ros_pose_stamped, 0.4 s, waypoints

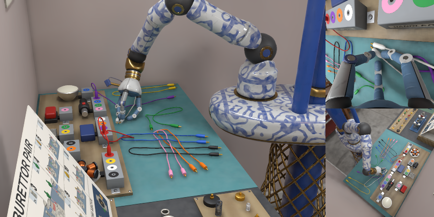R 547 31 833, 14 57 -81, -20 -78 -59, 18, tips 0 -20 147, 15 3 144, -15 4 144. Base. Camera 350 1390 1476, 4 -91 -41, -100 -4 1
pose: {position: {x: 0.5466, y: 0.0311, z: 0.8330}, orientation: {x: -0.943, y: 0.120, z: -0.036, w: 0.309}}
gripper: {position: 0.0183}
thumb: {thumb_x: 0.0000, thumb_y: -0.0201, thumb_z: 0.1468}
index: {index_x: 0.0153, index_y: 0.0033, index_z: 0.1438}
middle: {middle_x: -0.0153, middle_y: 0.0036, middle_z: 0.1437}
base: {forward: 0.0000, left: 0.0000, turn_left: 0.000}

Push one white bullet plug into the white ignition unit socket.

pose: {position: {x: 0.5468, y: 0.0331, z: 0.8272}, orientation: {x: -0.943, y: 0.120, z: -0.034, w: 0.308}}
gripper: {position: 0.0000}
thumb: {thumb_x: 0.0000, thumb_y: -0.0281, thumb_z: 0.1468}
index: {index_x: -0.0013, index_y: -0.0003, index_z: 0.1366}
middle: {middle_x: 0.0035, middle_y: -0.0011, middle_z: 0.1341}
